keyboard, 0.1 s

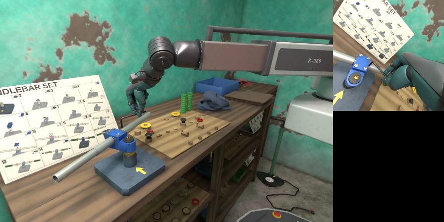R -93 244 621, 6 100 6, -71 0 70, 0, tips 16 40 122, 23 58 122, 6 54 122, -8 28 64, -17 31 56. Base. Camera 433, 1 36 93, 100 -2 0

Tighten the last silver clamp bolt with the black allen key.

> x1
